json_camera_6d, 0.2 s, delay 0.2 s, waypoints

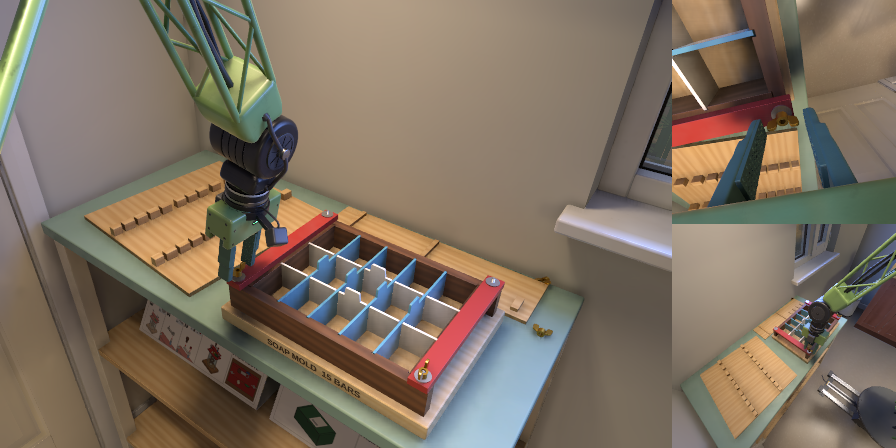R -159 73 835, -21 78 59, -54 41 -73, 42. Base. Camera 632, 3 -84 -55
{"arm": {"position": [-0.159, 0.073, 0.835], "rotation": [0.812, 0.476, -0.338, -0.544, 0.408, -0.733], "gripper": 0.042}, "base": [0.000, 0.000, 0.000]}

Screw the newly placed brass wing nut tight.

{"arm": {"position": [-0.157, 0.070, 0.832], "rotation": [0.804, 0.349, -0.483, -0.594, 0.427, -0.682], "gripper": 0.042}, "base": [0.001, 0.000, 0.000]}
